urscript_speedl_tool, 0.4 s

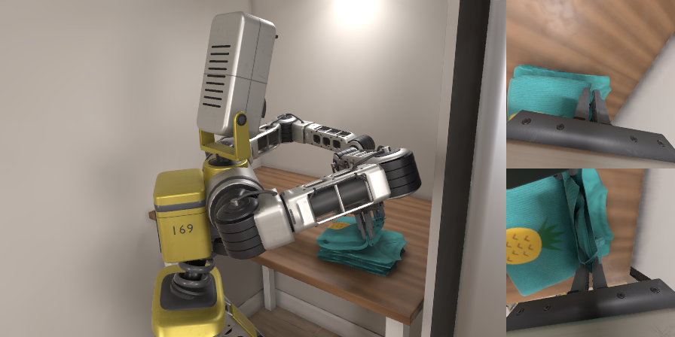R 276 524 986, 25 96 -11, 84 -27 -47, 8. L 341 524 1104, 24 96 -13, 84 -28 -46, 7. Base. Camera 1424, -2 31 95, 100 6 0

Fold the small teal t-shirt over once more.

speedl(in_tool([0.001, 0.011, 0.002, -0.02, 0.00, -0.02]), a=5) # right
rq_move(244) # right
speedl(in_tool([0.001, 0.012, 0.003, 0.00, 0.00, 0.00]), a=5) # left
rq_move(238) # left
set_base([0.000, 0.000, 0.000])
